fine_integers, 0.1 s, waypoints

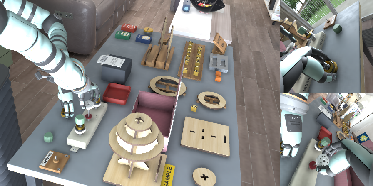R 502 -88 103, 0 0 -100, 54 84 0, 31, tips 13 18 104, 20 61 105, 5 62 105. L 413 -33 12, 0 0 -100, -53 85 0, 33, tips 13 -16 105, 21 -62 105, 5 -61 105. Camera 604 -873 732, 7 81 -58, 99 -2 10
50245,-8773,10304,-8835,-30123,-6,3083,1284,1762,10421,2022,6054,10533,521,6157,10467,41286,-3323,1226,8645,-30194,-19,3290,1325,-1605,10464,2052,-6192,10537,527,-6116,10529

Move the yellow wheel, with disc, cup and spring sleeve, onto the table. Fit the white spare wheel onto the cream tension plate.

50238,-8776,10339,-8835,-30132,-22,1711,1386,3314,10045,1910,5277,10363,521,5449,10271,41269,-3315,1239,8489,-30249,-26,3325,1290,-1641,10426,2032,-6214,10512,526,-6173,10502
